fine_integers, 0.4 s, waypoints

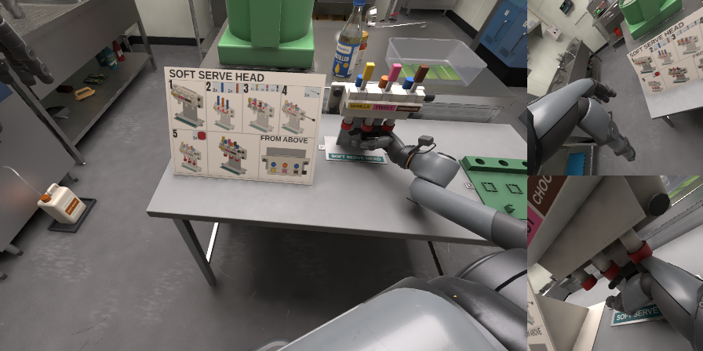R 514 -499 77, 61 76 -24, 78 -63 -1, 4, tips 16 32 124, 25 61 125, 6 44 75, -13 40 67. L 486 132 391, -5 6 -100, -98 19 6, 96, tips 17 13 122, 29 -106 123, 6 -107 125, -18 -107 121. Base. Head -24 50. Camera 123 -35 552, 59 -26 -76, -41 -91 0
51351,-49854,7680,-19145,-9113,-14948,449,1649,3153,12352,2475,6106,12531,560,4398,7491,-1312,4031,6650,48560,13190,39122,-19932,24201,1203,9600,1687,1265,12195,2906,-10599,12349,560,-10691,12459,-1799,-10702,12099,0,0,0,-4203,8645

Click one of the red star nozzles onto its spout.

51483,-49823,9312,-19327,-9511,-14777,472,1689,3143,12422,2475,6106,12431,560,4395,7567,-1313,3954,6653,48363,13431,39158,-19934,24203,1155,9600,1684,1264,12196,2906,-10599,12349,560,-10691,12459,-1799,-10702,12099,4,0,4,-4198,8645
